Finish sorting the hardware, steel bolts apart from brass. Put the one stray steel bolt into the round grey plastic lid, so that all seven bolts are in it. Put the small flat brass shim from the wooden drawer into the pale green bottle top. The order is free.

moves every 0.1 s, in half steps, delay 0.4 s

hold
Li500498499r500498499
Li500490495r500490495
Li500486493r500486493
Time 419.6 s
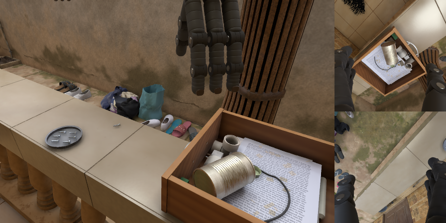C532 R396519499500600500524500403126t500425645i523574647m500574647r477574647e476484519 L512528328500600500476500597126t500576645i523426647m500426647r477426647e592440333

Li500481489r500481489
Li500485491r500485491
Li500488492r500488492
Li500491493r500491493
hold
Lt500499500m500501500
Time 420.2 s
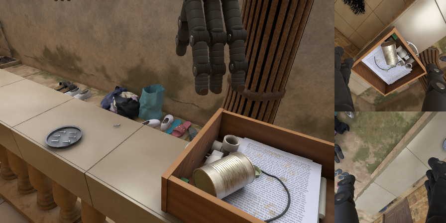C532 R396519499500600500524500403126t500425645i523574647m500574647r477574647e476484519 L512528328500600500476500597126t500576645i523412640m500426647r477412640e592440333

L506510504500496500500t500491500m500509500
L515526511501490497500t500488500m500512500
L527544519503482497500t500489500m500511500
L536560525502476495500t500491499m500511499
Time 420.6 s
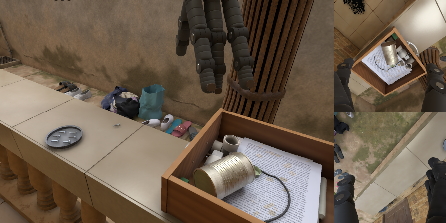C532 R396519499500600500524500403126t500425645i523574647m500574647r477574647e476484519 L512528328500600500476500597126t500576645i523399630m500426647r477399630e592440333

L543570528500472496500t500493500m500511500
R503498501 L547576533501468497500t500494500m500511500
L552578533500466496500t500494500m500512499
L553578535501464497500t500493499m500512495
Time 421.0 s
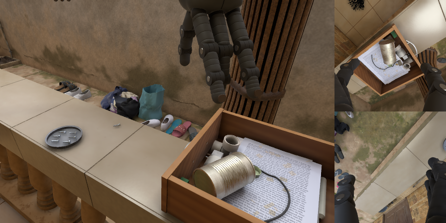C532 R395519499500600500524500403126t500425645i523574647m500574647r477574647e476484519 L515534330501600501469499595109t500565645i523398629m500438647r477398629e593443334

L554578534499464498500t500492499m500512489
L554576534497466499500t500491500m500513486
L555574536498466501500t500491497m500511489
L558574537497466503500t500491494m500511494
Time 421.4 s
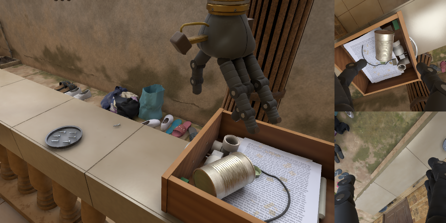C532 R396519499500600500524500403126t500425645i523574647m500574647r477574647e476484519 L525551337504600503447500585088t500557646i523398629m500452646r477398629e600456338

L560574539497466503500t500491491m500510498
L560572539496466501500t500490488m500511500
L555568536496468501500t500488489m500505500
L550562534497474503500t500490493m500505500
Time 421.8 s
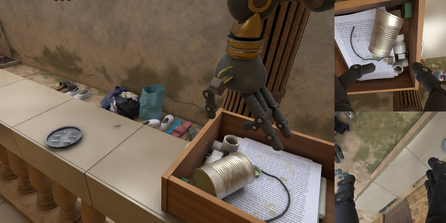C532 R396519499500600500524500403126t500425645i523574647m500574647r477574647e476484519 L537568345504600503426501568061t500548645i523398629m500469632r477398629e609468345

L539554528497480503500t500492497
L524544518496488501500t500494499
L513528510498494501500t500494500
L504510505t500494500
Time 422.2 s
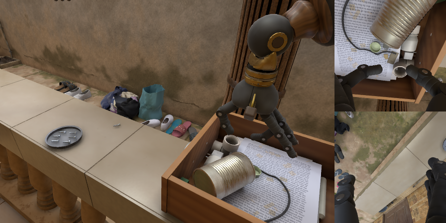C532 R396519499500600500524500403126t500425645i523574647m500574647r477574647e476484519 L550584353501600502411501546036t500534632i523398629m500480631r477398629e620478357

Lt500495500
Lt500495500
Lt500500499m500502500
L500500500t500498499i500503502m500505498r500503502
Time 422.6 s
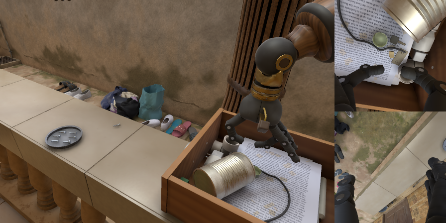C532 R396519499500600500524500403126t500425645i523574647m500574647r477574647e476484519 L556594357500600500407500537025t500526629i523398629m500483631r477398629e625486367

L499504498t500499499i500501500m500501499r500501500
L500520494t500498501i500499499m500498501r500499499
L499538492500502500500t500498501m500497501
L498552501500504500500
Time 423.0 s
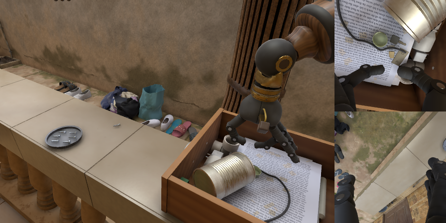C532 R396519499500600500524500403126t500425645i523574647m500574647r477574647e476484519 L556594357500600500407500536019t500521629i523398629m500483631r477398629e625486367

L499554509500506500500
L501544508
L501530502
L502514499
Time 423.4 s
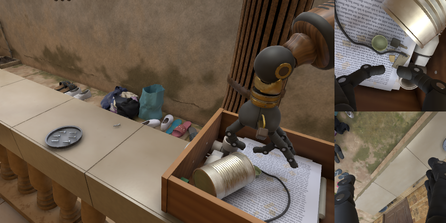C532 R396519499500600500524500403126t500425645i523574647m500574647r477574647e476484519 L556599356500600500407500537018t500519629i523398629m500484630r477398629e624490370

hold
L502504499
Lt500502502
hold
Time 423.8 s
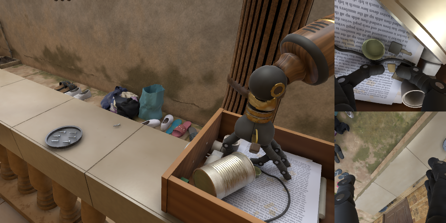C532 R396519499500600500524500403126t500425645i523574647m500574647r477574647e476484519 L555609357500600500408500540017t500518628i523397629m500483631r477397629e621498378

Lt500503503
hold
Lt500504503
hold
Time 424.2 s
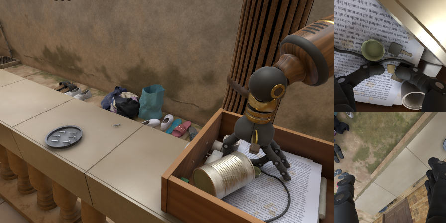C532 R396519499500600500524500403126t500425645i523574647m500574647r477574647e476484519 L555609357500600500408500540016t500517627i523397629m500483630r477397629e621498378

Lt500504504
Lt500505504
hold
Lt500505504
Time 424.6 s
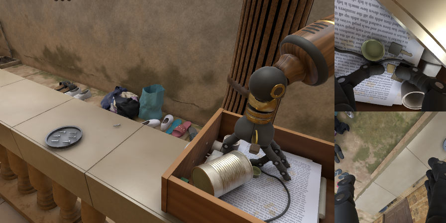C532 R396519500500600500524500403126t500425645i523574647m500574647r477574647e476484519 L556609357500600500408500540016t500517627i523397629m500483630r477397629e621498378

hold
hold
Lt500505504
hold
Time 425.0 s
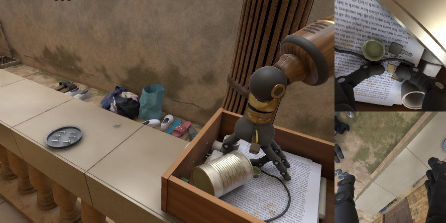C532 R396519500500600500524500403126t500425645i523574647m500574647r477574647e476484519 L556609357499600500408499540017t500518628i523397629m500483630r477397629e621498378

hold
Lt500504504m500501500
Lt500497502m500505500
Lt500496501
Lm500505500
Lt500497501m500505500
Lt500502501m500501500
Lt500500499i500502502m500504498r500502502
Lt500498499i500505505m500506497r500505505
Lt500498500i500506505r500506505
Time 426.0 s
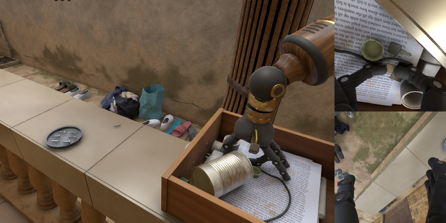C532 R396519500500600500524500403126t500425645i523574647m500574647r477574647e476484519 L555609358499600500408499540009t500515628i523397629m500487631r477397629e621498378

L500498500499500496500i500506505r500506505
L500490500498500494500i500506505r500506505
L500484500497500493500i500506505m500506497r500506505
L500476500497500493500t500497499i500507505r500507505
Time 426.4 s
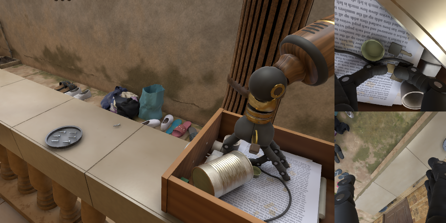C532 R396519499500600500524500403126t500425645i523574647m500574647r477574647e476484519 L555609357500600500408500540008t500515627i523399630m500488630r477399630e621499378

L499476498498500494500i500504503r500504503
L500478496
L502484495i500502501r500502501
Li500501500r500501500
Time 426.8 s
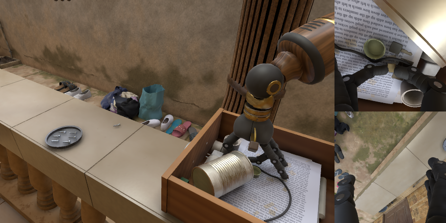C532 R396519499500600500524500403126t500425645i523574647m500574647r477574647e476484519 L556607357504600498408504540008t500515629i523405635m500490630r477405636e620499378

Li500501501r500501500
Li500503502r500503502
Lr500505503
L502500495500502500500i500499499
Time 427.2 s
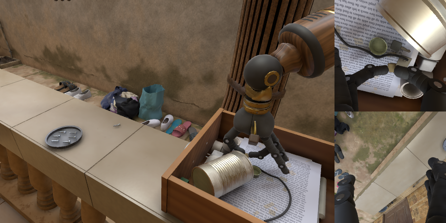C532 R396519499500600500524500403126t500425645i523574647m500574647r477574647e476484519 L556602357506600497409507540008t500515629i523409639m500490630r477409639e621496375

L503498486500508500500
L508498471500514500500
L514498458500518500500t500496498r500502501
L512500461501520502500
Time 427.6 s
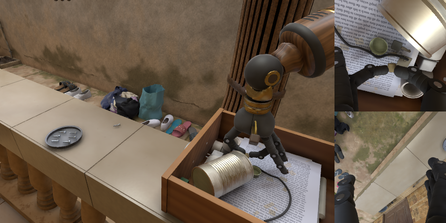C532 R396519499500600500524500403126t500425645i523574647m500574647r477574647e476484519 L556602357506600497409507540008t500515629i523414642m500490630r477413641e621496375

L509504473501518502500
L504510488500512500500
L500514496500506500500
L500512500
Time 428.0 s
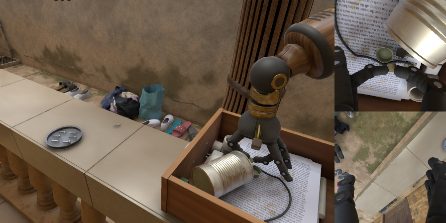C532 R396519499500600500524500403126t500425645i523574647m500574647r477574647e476484519 L557602351506600497413507548008t500515629i523413641m500490630r477416642e621493371

hold
hold
Lm500505498r500501500
Lt500498499i500498499m500502499
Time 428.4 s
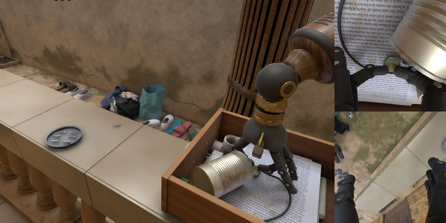C532 R396519499500600500524500403126t500425645i523574647m500574647r477574647e476484519 L559604347505600497418506557008t500515629i523413641m500490630r477417643e620493370

Lt500501500i500499500m500500499r500499500
Lt500502500m500498500r500499500
Lt500504500m500497500
Li500495497m500494500r500495497
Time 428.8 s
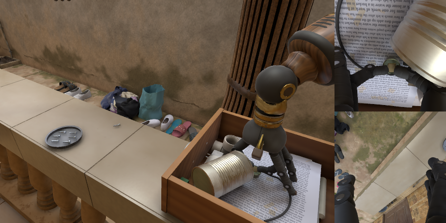C532 R396519499500600500524500403126t500425645i523574647m500574647r477574647e476484519 L559605347505600497418506557008t500515629i523413641m500490630r477417643e619494371

L500500500500502500500i500490493m500495500r500488492
Lt500501500i500493495r500487492
Li500491493r500488491
L500488500i500492493r500492493
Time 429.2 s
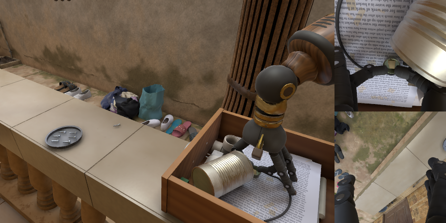C532 R396519499500600500524500403126t500425645i523574647m500574647r477574647e476484519 L559605347505600497418506557011t500517629i523413642m500488630r477416643e619494371

L500472500i500494495r500495495
L503464503505494502500i500496496r500497497
L507464506513486506500r500498498
L504470511521482509500i500497497r500499500
